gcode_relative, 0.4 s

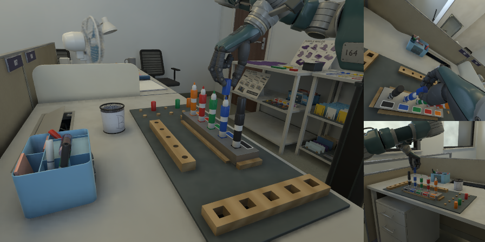R 509 -63 202, 0 0 -100, 97 -26 0, 12, tips 14 36 125, 22 63 124, 3 63 123, -10 40 66, -21 39 59. Base. Camera 840 393 304, -38 -85 -36, -92 40 3

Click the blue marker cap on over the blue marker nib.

G91 G1 X-2.3 Y-1.0 Z-11.5 A0.5 B1.9 C0.0 S0.0
